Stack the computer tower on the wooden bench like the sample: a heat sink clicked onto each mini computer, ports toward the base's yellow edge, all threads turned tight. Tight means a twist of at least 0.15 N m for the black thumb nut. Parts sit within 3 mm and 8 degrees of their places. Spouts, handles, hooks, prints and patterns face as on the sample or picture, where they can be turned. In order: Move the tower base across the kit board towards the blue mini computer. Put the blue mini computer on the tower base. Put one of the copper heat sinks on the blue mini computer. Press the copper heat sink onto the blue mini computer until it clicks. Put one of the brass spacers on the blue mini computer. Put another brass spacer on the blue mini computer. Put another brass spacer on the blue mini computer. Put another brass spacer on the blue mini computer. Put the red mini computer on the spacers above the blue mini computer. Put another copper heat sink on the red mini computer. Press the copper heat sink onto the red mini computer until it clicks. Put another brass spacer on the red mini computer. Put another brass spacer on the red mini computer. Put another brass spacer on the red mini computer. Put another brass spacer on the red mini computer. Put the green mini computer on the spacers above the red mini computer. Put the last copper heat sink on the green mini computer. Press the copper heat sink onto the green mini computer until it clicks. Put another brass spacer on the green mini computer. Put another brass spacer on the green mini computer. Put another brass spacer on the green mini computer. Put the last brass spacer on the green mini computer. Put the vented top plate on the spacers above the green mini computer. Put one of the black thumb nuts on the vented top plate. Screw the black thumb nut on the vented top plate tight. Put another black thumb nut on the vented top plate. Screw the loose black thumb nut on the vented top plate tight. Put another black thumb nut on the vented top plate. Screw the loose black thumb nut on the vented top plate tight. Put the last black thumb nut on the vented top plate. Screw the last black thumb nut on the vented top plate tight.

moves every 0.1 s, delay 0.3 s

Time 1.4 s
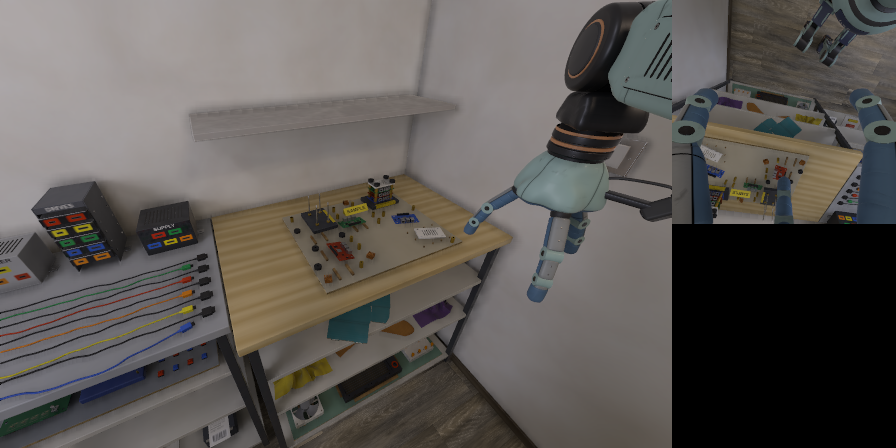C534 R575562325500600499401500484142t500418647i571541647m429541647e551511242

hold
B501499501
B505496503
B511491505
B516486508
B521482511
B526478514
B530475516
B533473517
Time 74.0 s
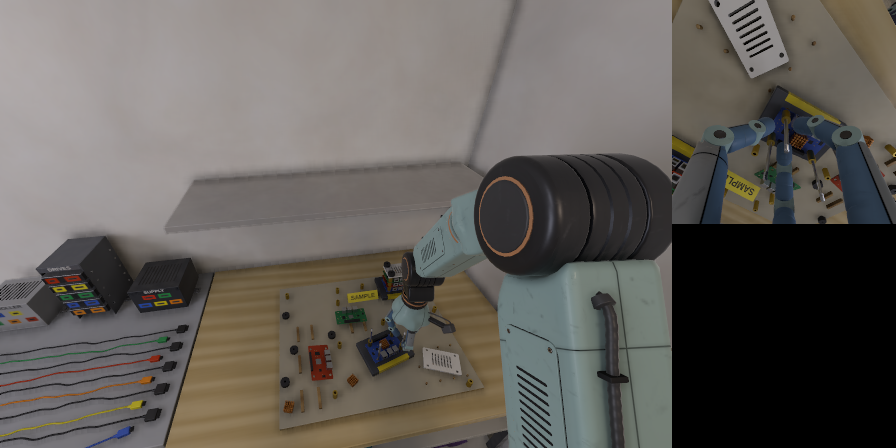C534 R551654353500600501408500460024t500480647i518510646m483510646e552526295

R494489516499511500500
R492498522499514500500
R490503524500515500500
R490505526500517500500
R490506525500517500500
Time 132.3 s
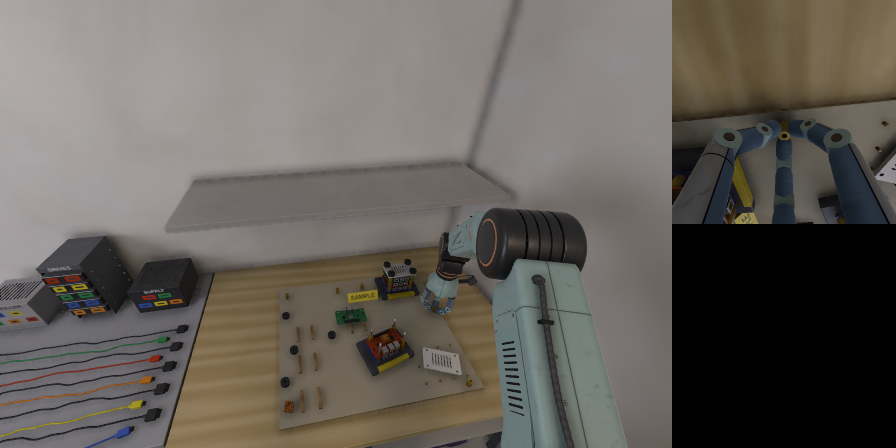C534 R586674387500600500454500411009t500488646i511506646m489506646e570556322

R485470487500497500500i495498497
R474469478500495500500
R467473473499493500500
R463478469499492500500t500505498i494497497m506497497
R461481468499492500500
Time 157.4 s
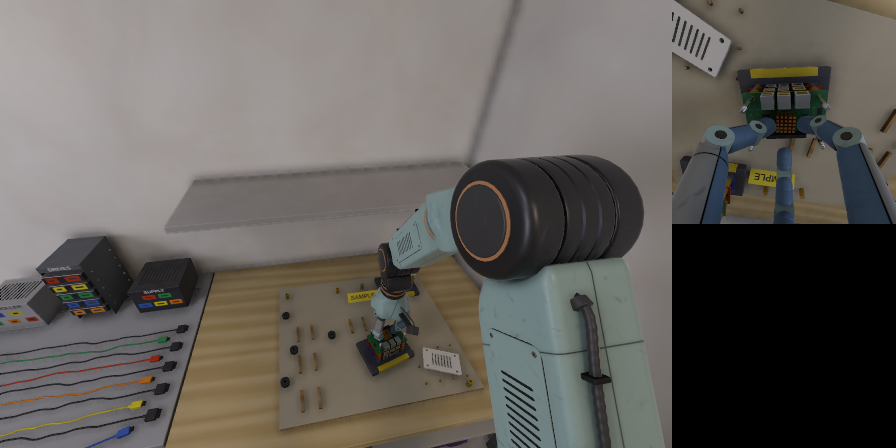C534 R539655357500600500401500515036t500478647i522515649m474515647e547529298

hold
hold
Rt500505500i495497500m505498500
R499500500499499500500
R499501500498499500500t500505500i495497500m505497500
R499501500498499499500t500505500i495497500m505497500
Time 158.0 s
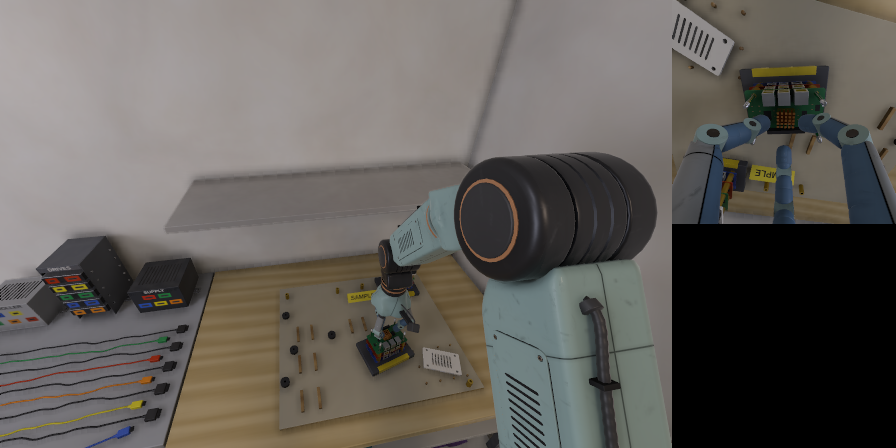C534 R539654357500600500401500515033t500476647i522513647m479512647e547528297

R500501500498499499500t500505500i495497500m504497500
R499501500t500505500i495497500m505497500
R499501500499499500500t500505500i495497500m505497500
R499501500498499499500t500505500i495497500m505497500
R500501500498499499500t500501499i498499499m502499499
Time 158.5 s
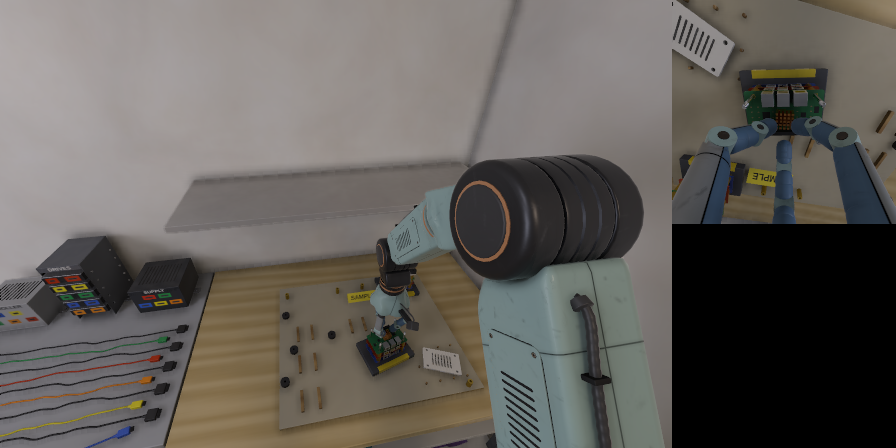C534 R539655357501600496401502513016t500484647i514508647m486508647e546529299

R500501500t500508496i489494494m511494494
R500504500499499500500t500501500i498499499m501499499
R499508500t500508496i490494494m510494494
R499510500t500509495i488493492m512493492
R500510500t500515491i481489486m519489486
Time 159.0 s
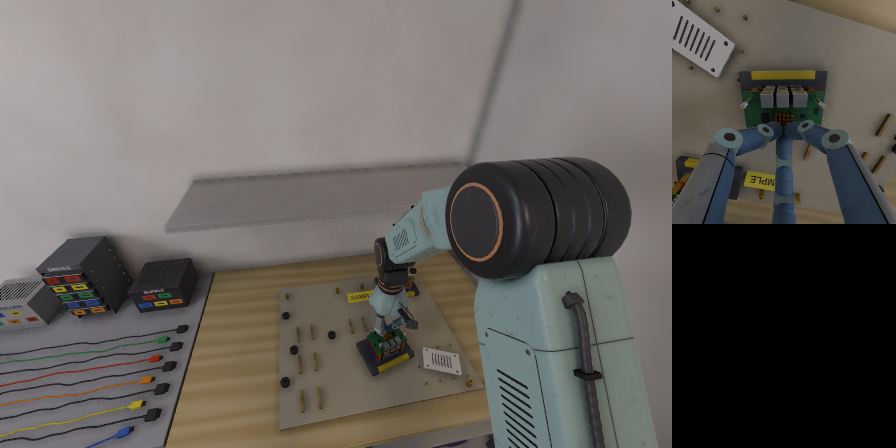C534 R539655356502600494401503511000t500491645i507504645m493504645e546531300

R500512500t500516490i479488483m522488483
R499515500t500515491i480488485m521488484
R499515499t500515491i480488484m522488483
R499515500i479487484m523487483
Rt500516491i478487483m523487482
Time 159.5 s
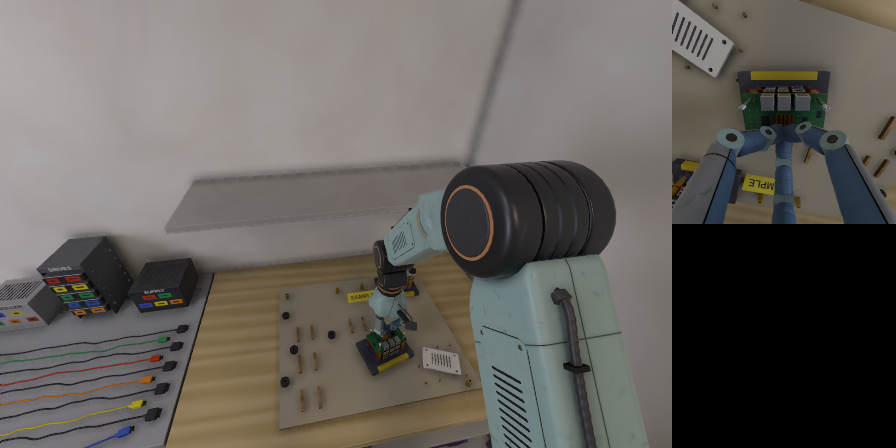C534 R539657357502600494401503511000t500494643i505503643m494503644e545532302

Rt500517490i477486482m524486480
Ri476486481m525486480
Rt500518489i476485480m526485479
R499514500t500519488i475485479m527485477
R499508500t500520488i474485478
R499501500t500520487i474484477m528484475
R499496500t500521486i473484476m529484474
R499493500t500522485i472483474m529484473
